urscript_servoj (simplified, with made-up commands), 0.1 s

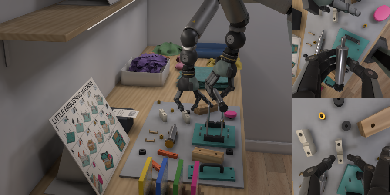R joints 92 22 -127 93 -54 0 -41, 514 -142 71, 0 0 -100, -93 -36 0, 30, tips 0 -25 145, 23 101 130, 0 23 146, -23 103 129. L joints 113 -5 -122 123 -57 -10 -128, 385 -13 188, 25 0 -97, -91 -34 -23, 21, tips 0 20 144, 23 -19 146, 0 -19 146, -23 -19 147. Torso joints 879. Base. Camera 337 1568 765, 19 -92 -35, -98 -21 -1
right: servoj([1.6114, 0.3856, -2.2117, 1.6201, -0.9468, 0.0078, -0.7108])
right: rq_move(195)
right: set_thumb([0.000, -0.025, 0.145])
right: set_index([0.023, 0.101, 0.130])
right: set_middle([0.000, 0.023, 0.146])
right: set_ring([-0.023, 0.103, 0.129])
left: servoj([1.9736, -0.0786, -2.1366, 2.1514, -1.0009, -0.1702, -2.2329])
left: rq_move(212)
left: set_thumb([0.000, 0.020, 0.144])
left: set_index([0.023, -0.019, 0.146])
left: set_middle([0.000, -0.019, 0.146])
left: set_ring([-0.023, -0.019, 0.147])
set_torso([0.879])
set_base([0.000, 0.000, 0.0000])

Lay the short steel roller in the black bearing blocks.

right: servoj([1.6107, 0.3860, -2.2120, 1.6211, -0.9459, 0.0062, -0.7104])
right: rq_move(194)
right: set_thumb([0.000, -0.025, 0.144])
right: set_index([0.023, 0.103, 0.129])
right: set_middle([0.000, 0.023, 0.147])
right: set_ring([-0.023, 0.102, 0.128])
left: servoj([1.9574, -0.1215, -2.1964, 2.1311, -0.9479, -0.2021, -2.4716])
left: rq_move(242)
left: set_thumb([0.000, -0.005, 0.131])
left: set_index([0.023, -0.004, 0.141])
left: set_middle([0.000, -0.003, 0.140])
left: set_ring([-0.023, -0.002, 0.140])
set_base([0.000, 0.000, 0.0001])
